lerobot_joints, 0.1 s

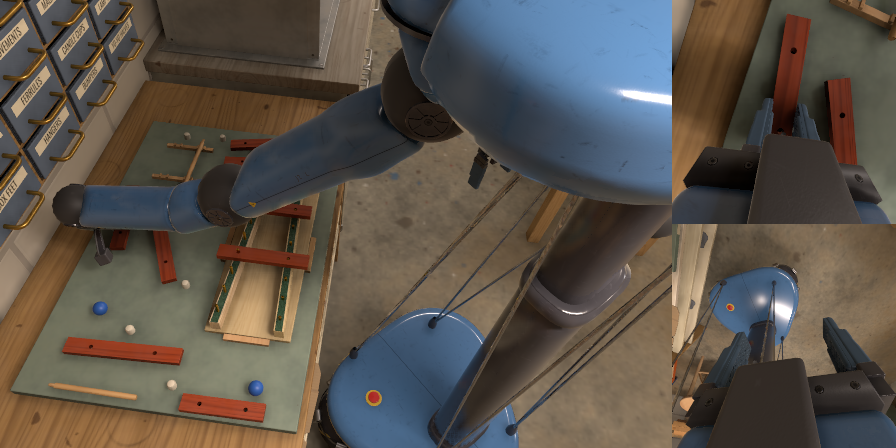R joints 4 -40 142 0 -102 0, 195 -223 97, 0 0 -100, -7 -100 0, 94. L joints 40 41 35 31 -70 -84, 602 519 38, 41 -28 -87, -57 -82 0, 29. Torso joints 740. Base. Camera -205 588 930, 47 -40 -79, -61 -79 4
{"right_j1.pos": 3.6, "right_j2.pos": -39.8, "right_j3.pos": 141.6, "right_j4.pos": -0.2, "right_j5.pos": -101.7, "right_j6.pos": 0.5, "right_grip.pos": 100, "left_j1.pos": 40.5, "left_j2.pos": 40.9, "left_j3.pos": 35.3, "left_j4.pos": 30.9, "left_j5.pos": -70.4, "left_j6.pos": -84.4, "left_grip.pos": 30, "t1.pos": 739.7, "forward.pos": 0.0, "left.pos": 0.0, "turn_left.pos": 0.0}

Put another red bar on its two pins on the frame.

{"right_j1.pos": 3.8, "right_j2.pos": -39.9, "right_j3.pos": 141.6, "right_j4.pos": -0.1, "right_j5.pos": -101.6, "right_j6.pos": 0.3, "right_grip.pos": 100, "left_j1.pos": 40.4, "left_j2.pos": 38.0, "left_j3.pos": 43.5, "left_j4.pos": 30.0, "left_j5.pos": -74.7, "left_j6.pos": -81.1, "left_grip.pos": 0, "t1.pos": 739.7, "forward.pos": 0.0, "left.pos": -0.1, "turn_left.pos": 0.0}
